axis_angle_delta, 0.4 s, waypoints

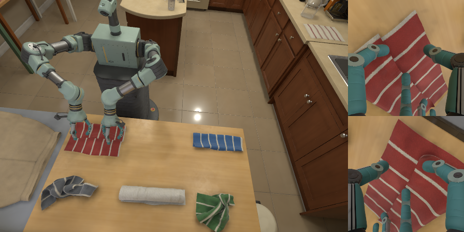R 628 -94 905, 50 0 -86, -86 0 -50, 63, tips 0 -40 147, 34 20 147, -34 20 147. L 634 87 907, 51 0 -86, 86 1 51, 64, tips 0 41 147, 34 -20 147, -34 -20 147. Base. Camera 1105 409 1848, -58 1 -82, -8 99 7

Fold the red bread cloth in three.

right position: -3.3 0.0 1.1; rotation: 0.04 -1.00 -0.06 1.8; gripper: 9.5; thumb: 0.0 -1.5 0.0; index: 1.4 0.8 0.0; middle: -1.3 0.8 0.0
left position: -3.8 0.0 1.0; rotation: 0.03 -1.00 0.02 1.8; gripper: 9.6; thumb: 0.0 1.5 0.0; index: 1.3 -0.8 0.0; middle: -1.3 -0.8 0.0
base: 0.0 0.0 0.0
